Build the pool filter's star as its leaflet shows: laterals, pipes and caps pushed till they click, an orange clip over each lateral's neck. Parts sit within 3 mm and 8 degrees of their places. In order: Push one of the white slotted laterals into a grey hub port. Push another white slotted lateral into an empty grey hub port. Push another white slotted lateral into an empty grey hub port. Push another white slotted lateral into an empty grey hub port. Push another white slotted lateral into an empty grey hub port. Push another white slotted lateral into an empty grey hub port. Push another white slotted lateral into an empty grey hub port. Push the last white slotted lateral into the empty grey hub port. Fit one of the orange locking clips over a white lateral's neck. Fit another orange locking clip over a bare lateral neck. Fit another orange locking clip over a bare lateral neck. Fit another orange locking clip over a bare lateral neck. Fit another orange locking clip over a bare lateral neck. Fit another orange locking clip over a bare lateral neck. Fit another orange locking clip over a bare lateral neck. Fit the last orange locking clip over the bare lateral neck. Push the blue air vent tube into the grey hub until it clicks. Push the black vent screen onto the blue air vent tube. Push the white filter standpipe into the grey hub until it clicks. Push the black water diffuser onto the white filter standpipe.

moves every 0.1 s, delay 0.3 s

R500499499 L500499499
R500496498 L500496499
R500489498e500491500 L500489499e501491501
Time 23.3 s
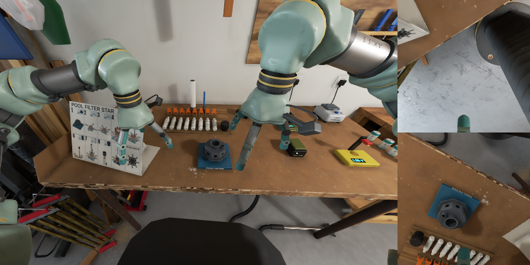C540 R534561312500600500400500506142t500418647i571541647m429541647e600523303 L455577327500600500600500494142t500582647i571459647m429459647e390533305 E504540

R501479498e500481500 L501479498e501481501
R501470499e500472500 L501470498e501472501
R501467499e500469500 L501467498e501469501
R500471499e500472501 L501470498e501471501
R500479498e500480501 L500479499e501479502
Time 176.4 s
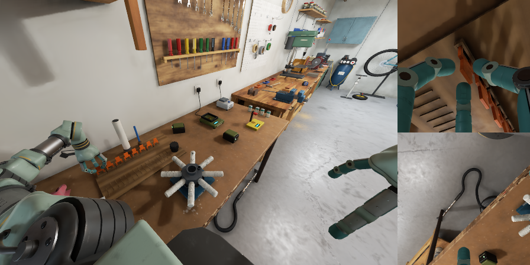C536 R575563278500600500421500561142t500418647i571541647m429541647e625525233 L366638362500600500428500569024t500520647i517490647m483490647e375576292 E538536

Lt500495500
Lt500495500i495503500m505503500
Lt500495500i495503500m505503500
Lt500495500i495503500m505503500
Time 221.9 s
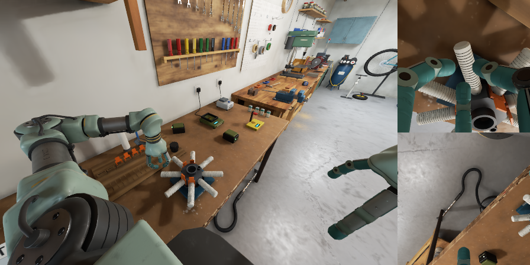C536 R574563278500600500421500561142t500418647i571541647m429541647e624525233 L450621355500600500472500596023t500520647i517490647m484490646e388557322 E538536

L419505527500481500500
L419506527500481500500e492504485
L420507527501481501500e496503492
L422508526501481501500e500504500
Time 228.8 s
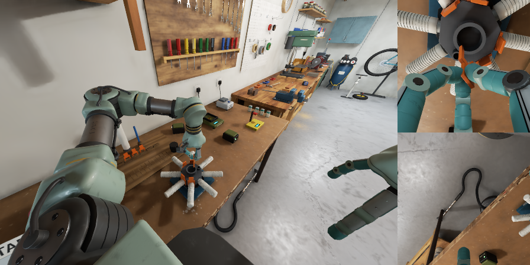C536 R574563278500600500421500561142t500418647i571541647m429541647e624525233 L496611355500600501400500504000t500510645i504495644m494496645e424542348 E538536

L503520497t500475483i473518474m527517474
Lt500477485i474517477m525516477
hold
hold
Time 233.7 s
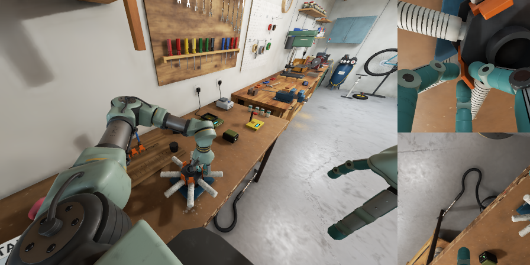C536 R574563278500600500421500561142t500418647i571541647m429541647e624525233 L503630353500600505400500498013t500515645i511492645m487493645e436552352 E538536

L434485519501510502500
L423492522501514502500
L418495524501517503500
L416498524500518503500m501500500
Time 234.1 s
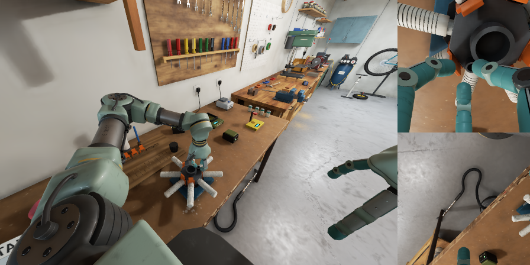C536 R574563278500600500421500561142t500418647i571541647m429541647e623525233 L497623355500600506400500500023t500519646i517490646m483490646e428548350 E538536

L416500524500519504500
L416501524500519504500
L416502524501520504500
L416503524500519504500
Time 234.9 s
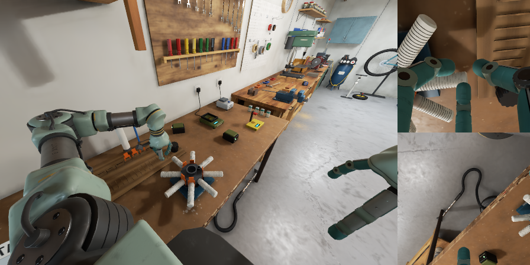C536 R574563278500600500421500561142t500418647i571541647m429541647e624525233 L449622370497600507406495534024t500520646i517490646m483490646e392555327 E538536

L417507524500520505500
L419508523500518504500
L424509521500516504500
L434510518500513503500
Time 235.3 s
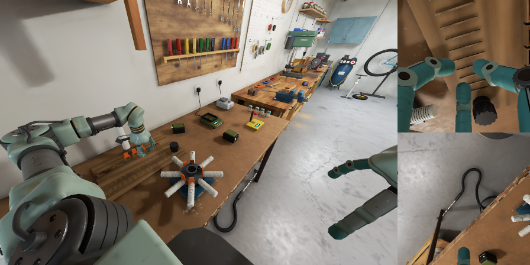C536 R575563278500600500421500561142t500418647i571541647m429541647e625525233 L424623378494600507415491552024t500520646i517490646m483490646e385560317 E538536

L449514514
L465515509
L480511505
L491505501501501501500
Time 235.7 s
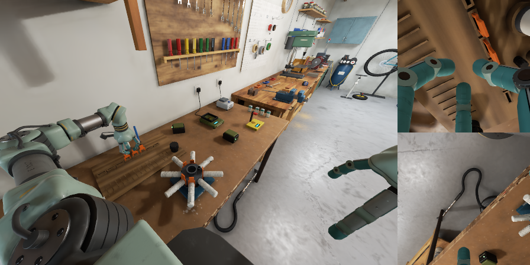C536 R575563278500600500421500561142t500418647i571541647m429541647e625525233 L400627385492599508426489566024t500520646i517490646m483490646e382561313 E538536

hold
hold
hold
L500504499
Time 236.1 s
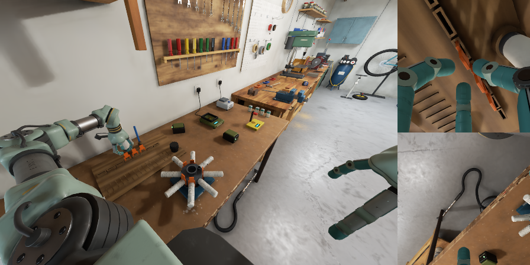C536 R575563278500600500421500561142t500418647i571541647m429541647e625525233 L391631387492599508428488569024t500520646i517490646m483490646e383560314 E538536

L500510499500501500500
L500516499
L500518499e505502507
L501516498e504503506
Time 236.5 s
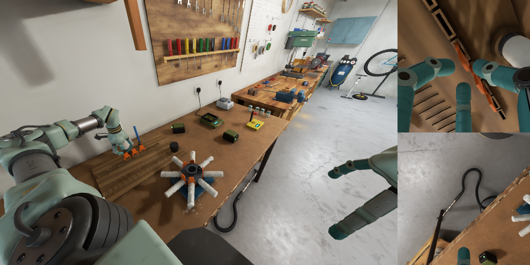C536 R575563278500600500421500561142t500418647i571541647m429541647e625525233 L391631387491599509429488569024t500520646i517490646m483490646e383561314 E538536

L501512498
L501507498
L500503498
hold
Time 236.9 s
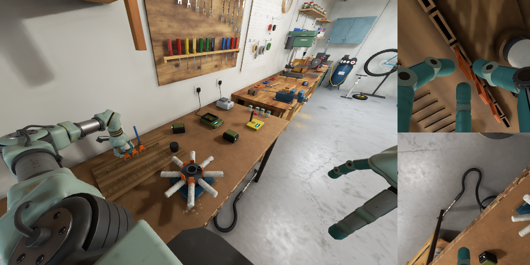C536 R575563278500600500421500561142t500418647i571541647m429541647e625525233 L391637388491599508429488570024t500520646i517490646m483490646e383561315 E538536

Lt500497500i497502500m503502500
Lt500496500i496502500
Lt500496500i496502500m504502500
Lt500496500i496502500m504502500
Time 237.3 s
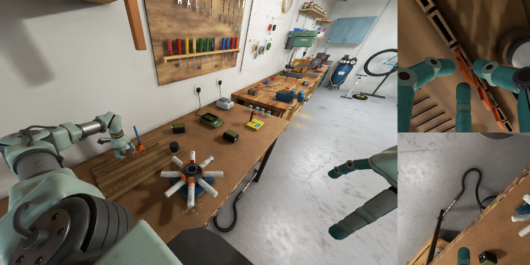C536 R575563278500600500421500561142t500418647i571541647m429541647e625525233 L391639388491599509429488570024t500520646i517490646m483490646e384561315 E538536

Lt500496500i496502500m504502500
Lt500496500i496502500m504502500
Lt500496500i496503500m504503500
Lt500501500i495503500m504503500
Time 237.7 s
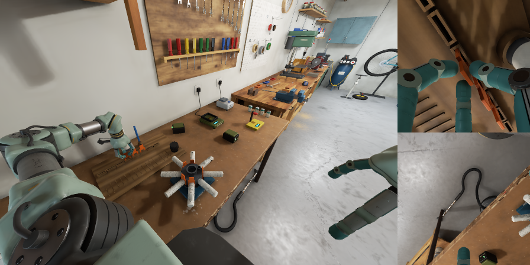C536 R575563278500600500421500561142t500418647i571541647m429541647e625525233 L391639388491599509429488570015t500515646i513492647m487492646e384561315 E538536

Lt500501500i500501500m504503500
Lm505503500
Li499501499m503502499
Lt500486492i482511488m516510488
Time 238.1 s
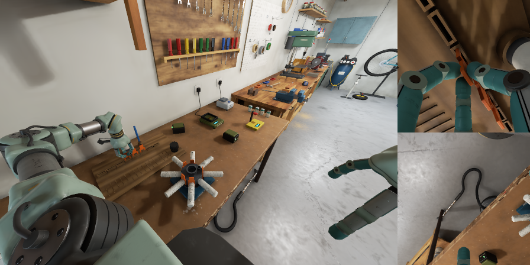C536 R575563278500600500421500561142t500418647i571541647m429541647e625525233 L391639388491599509429488570007t500513647i509494647m491494647e384561315 E538536

Lt500473483i468519472m529518472
Lt500466474i461522458m536522458
Lt500467476i463522460m535521460
hold
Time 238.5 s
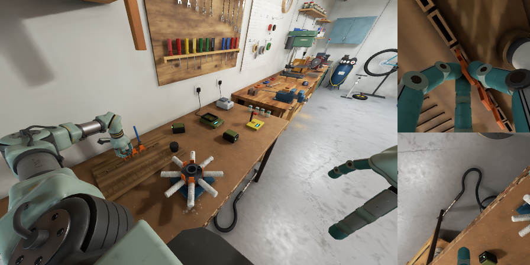C536 R575563278500600500421500561142t500418647i571541647m429541647e625525233 L391639388491599509429488570003t500513646i507496646m495496646e384561315 E538536

Lt500469477
hold
hold
L499483500
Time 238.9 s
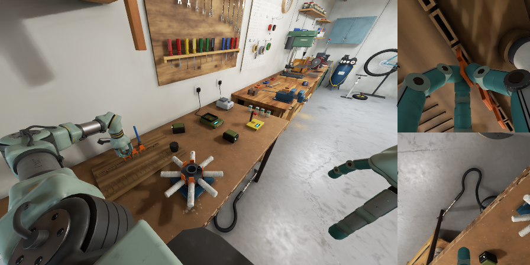C536 R575563278500600500421500561142t500418647i571541647m429541647e624525233 L391639387492599508429488570000t500510645i505496645m496496645e384561315 E538536

L501469499
L512460494500502501500
L524461489500507501500
L539468482498518501500
L547475479497530501500
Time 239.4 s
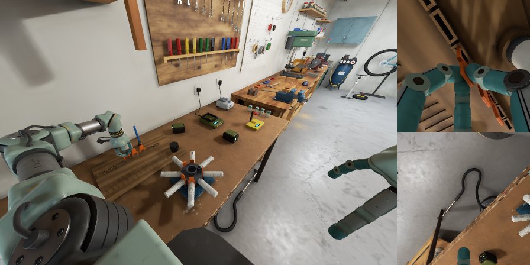C536 R575563278500600500421500561142t500418647i571541647m429541647e624525233 L391636387492599508429489570000t500510645i505496645m496496645e383561315 E538536

L551480477496540501500e501499501
L552484477495546501500
L552485477495548500500
L551487477495549500500
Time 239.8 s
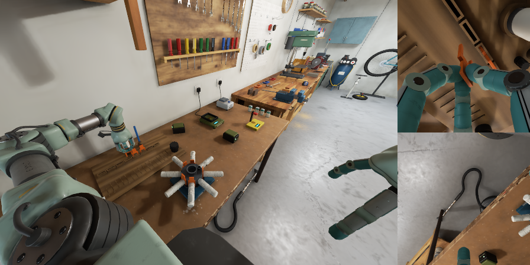C536 R575563278500600500421500561142t500418647i571541647m429541647e625525233 L400626384492599508440489579000t500510645i505496645m496496645e382560312 E538536

L551488477496550499500
L551488477496550499500
L552488477497550499500
L552488477497550499500
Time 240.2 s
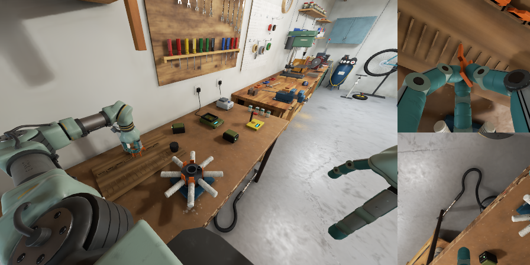C536 R575563278500600500421500561142t500418647i571541647m429541647e625525233 L416622378495600507483493598000t500510645i505496645m496496645e382560313 E538536

L552489477498550499500
L551490477498550499500
L551490477498550499500
L551491477498550498500
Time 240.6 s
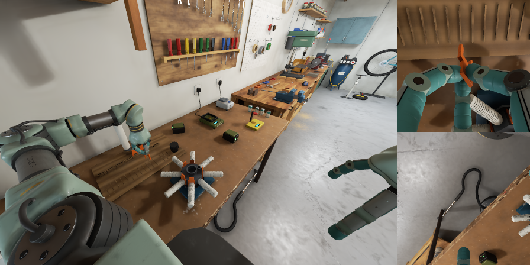C536 R575563278500600500421500561142t500418647i571541647m429541647e624525233 L431619371498600505534496594000t500510645i505496645m496496645e384558317 E538536

L551492477499550498500
L552493477500549497500
L554495476500548497500
Re500501501 L555497476500544497500e530490529
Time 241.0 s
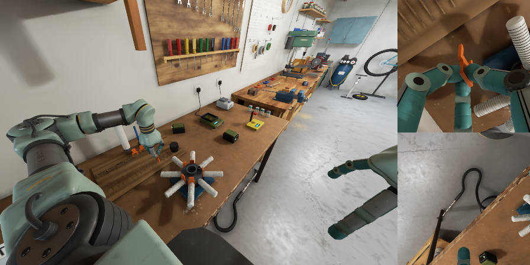C536 R575563278500600500421500561142t500418647i571541647m429541647e624525233 L447616365501600503577497564000t500510645i505496645m496496645e389556322 E538536

L551504477500534498500
L543511480500523499500
L529518485
L516522491
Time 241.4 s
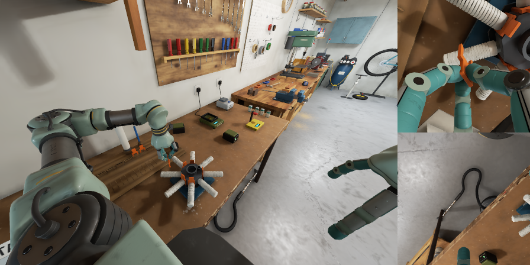C536 R574563278500600500421500561142t500418647i571541647m429541647e624525233 L463615359505600501598495519000t500510645i505496645m496496645e395554330 E538536

L506518495
hold
hold
hold
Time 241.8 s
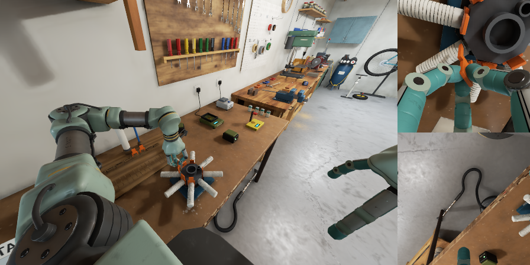C536 R574563278500600500421500561142t500418647i571541647m429541647e624525233 L474620354505600500600495499000t500510645i505496645m496496645e403553336 E538536

hold
hold
L502499499501500501500
L504500499503499503500
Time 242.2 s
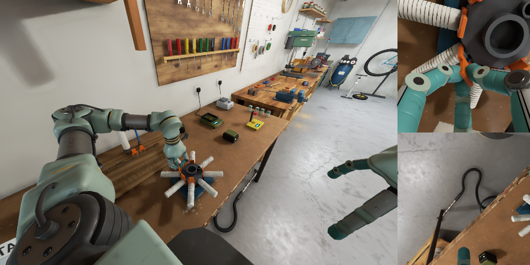C536 R574563278500600500421500561142t500418647i571541647m429541647e624525233 L474623354506600500600494499000t500510645i505496645m496496645e403553336 E538536

L506502499504499505500
L505503499504499505500
L503505499
L502506499
L501506498
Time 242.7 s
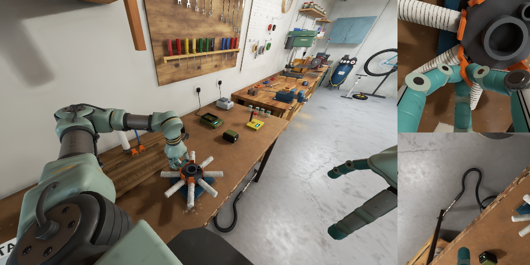C536 R574563278500600500421500561142t500418647i571541647m429541647e624525233 L475623354504600502600496500000t500510645i505496645m496496645e405553338 E538536

L500507498
L500507498
L500507498
L501507499
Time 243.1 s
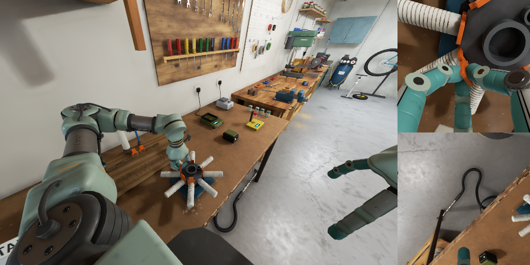C536 R574563278500600500421500561142t500418647i571541647m429541647e624525233 L476625354500600504600500500000t500510645i505496645m496496645e407553339 E538536

L501506499
L501506499
L500507499
L500507499500500500500
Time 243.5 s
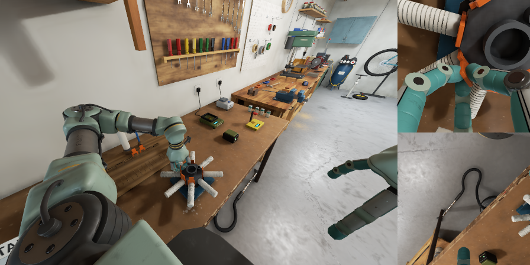C536 R574563278500600500421500561142t500418647i571541647m429541647e624525233 L476628354500600504600500500000t500510645i505496645m496496645e407554340 E538536

L500506499
L501504498
hold
L500498498
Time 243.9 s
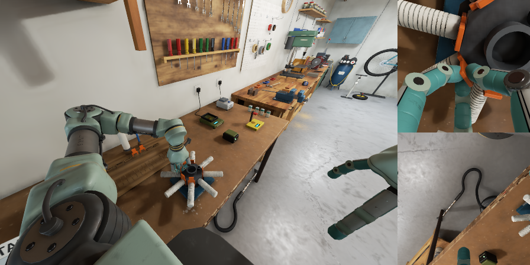C536 R574563278500600500421500561142t500418647i571541647m429541647e624525233 L476630354500600504600500500000t500510645i505496645m496496645e408555340 E538536

hold
hold
hold
hold
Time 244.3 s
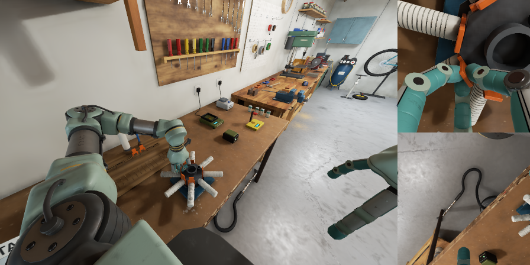C536 R574563278500600500421500561142t500418647i571541647m429541647e624525234 L476630354500600504600500500000t500510645i505496645m496496645e408555340 E538536

hold
Lt500482489i477514481m522514481
Lt500498499i497502499m503502499
Lt500501500i501499500m499499500
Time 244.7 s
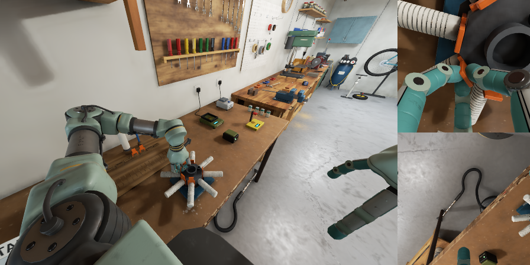C536 R574563278500600500421500561142t500418647i571541647m429541647e624525233 L476630354500600504600500500000t500510645i505496645m496496645e408555340 E538536

Lt500502500i502499500m498499500
Lt500503499i502499499m498499499
Li502499499m498499499
Lt500503500
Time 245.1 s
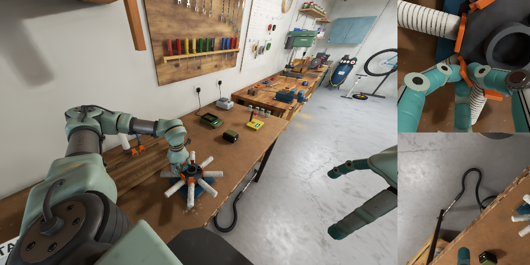C536 R574563278500600500421500561142t500418647i571541647m429541647e624525233 L476630354500600504600500500003t500512645i506495646m494495646e408555340 E538536

Lt500501500i504498500m496498500
L500492499t500500501i505498501m495498501
L499479499t500500501m495498501
L491469504500501500500t500504501i506498501m494498501
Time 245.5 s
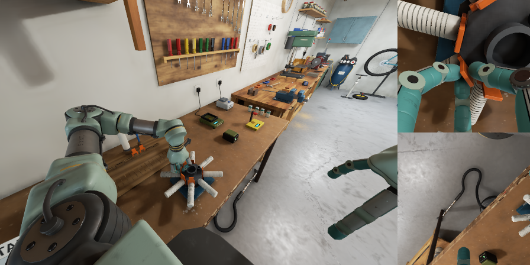C536 R574563278500600500421500561142t500418647i571541647m429541647e624525233 L476630354500600504600500500008t500515645i509493645m492493645e408555340 E538536

L474469513500504501500t500504501m495498501
L456476523501508502500
L440486532501514502500
L431493538501519503500t500501500
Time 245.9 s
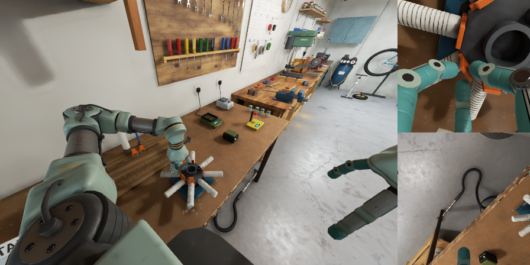C536 R574563278500600500421500561142t500418647i571541647m429541647e624525233 L475626354501600504600499500016t500516646i514491646m487491646e407554339 E538536

L426497540501522504500m499500500
L425500541501524505500
L425502541501525505500
L425504541501525505500
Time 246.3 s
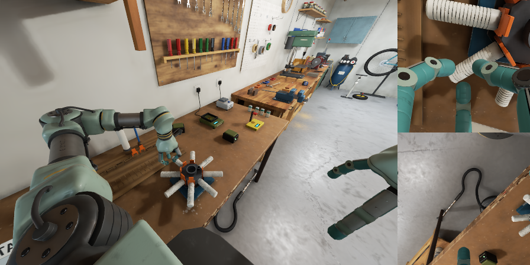C536 R574563278500600500421500561142t500418647i571541647m429541647e624525234 L460621363499600504599501489023t500519646i517490646m483490647e397554331 E538536

L425505541501525505500
L424506541501524505500
L425508541501524505500
L428509539501523505500
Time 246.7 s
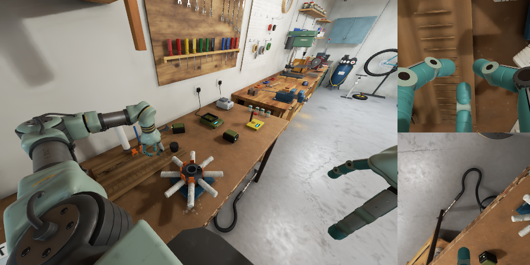C536 R575563278500600500421500561142t500418647i571541647m429541647e624525233 L438622376496600505594505465024t500520646i517490646m483490647e390556323 E538536

L433510536501522504500
L444512530501518504500
L456516523501512503500
L471516515501507502500
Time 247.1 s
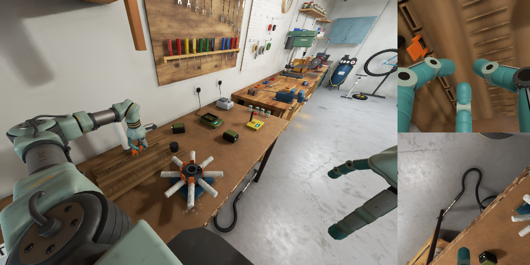C536 R575563278500600500421500561142t500418647i571541647m429541647e625525233 L415624388494600507582509444024t500520646i517490646m483490647e388556321 E538536

L484511508
hold
hold
hold
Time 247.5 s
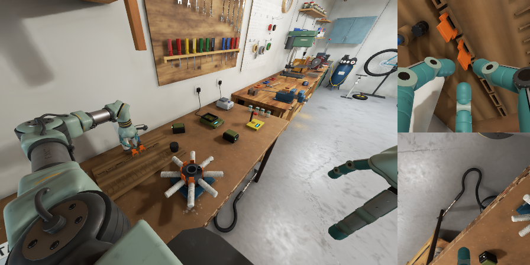C536 R575563278500600500421500561142t500418647i571541647m429541647e625525233 L400629397492599508572512432024t500520646i517490646m483490647e390557324 E538536

hold
L500505497
L500511497499499501500
L500517497
L500518497
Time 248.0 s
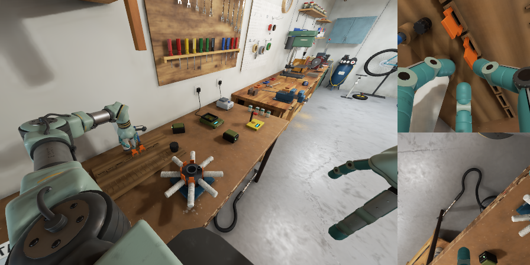C536 R575563278500600500421500561142t500418647i571541647m429541647e625525233 L398631398492599509571512431024t500520646i517490646m483490647e390557324 E538536

L500516498
L500513498
hold
hold
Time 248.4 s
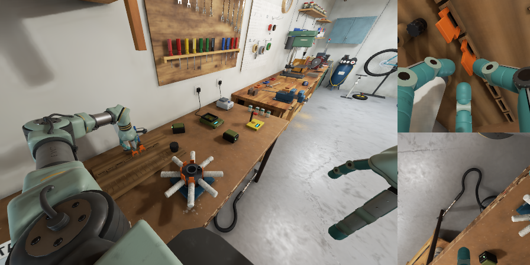C536 R575563278500600500421500561142t500418647i571541647m429541647e625525233 L398635397491599508571512431024t500520646i517490646m483490647e391557325 E538536

hold
Lt500496500i497502500m504502500
Lm505503500
Lt500496500i496502500
